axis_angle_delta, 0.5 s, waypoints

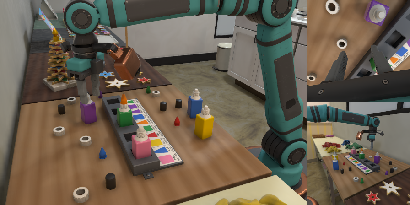R 813 106 128, -1 0 -100, -50 -86 1, 48. Base. Camera 717 821 454, -11 -89 -44, -99 12 2

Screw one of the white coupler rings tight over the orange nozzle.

position: 10.6 -0.4 -8.2; rotation: 0.14 -0.99 0.02 0.4
base: 0.0 0.0 0.0
